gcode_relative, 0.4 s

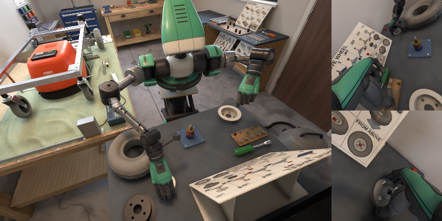R 689 -208 16, 0 0 -100, 99 16 0, 77, tips 15 1 124, 21 92 125, 4 93 125, -12 93 122, -28 98 106. L 463 194 185, 0 -1 -100, -76 65 -1, 27, tips 16 -18 107, 16 -76 107, 6 -44 74, -10 -40 66, -22 -39 59. Base. Camera 959 -212 690, -72 8 -69, 17 98 -7

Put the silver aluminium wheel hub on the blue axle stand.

T1 G91 G1 X0.0 Y0.0 Z0.0 A0.0 B0.0 C0.0 S59.3
T1 M100 (thumb) 1.0 28.6 -2.1
T1 M100 (index) -0.8 -18.1 -0.1
T1 M100 (middle) 0.0 -5.5 0.0
T1 M100 (ring) 0.0 -5.6 0.0
T1 M100 (little) 1.0 -8.6 2.8
T2 G91 G1 X0.0 Y0.0 Z0.0 A0.0 B0.0 C0.0 S26.9
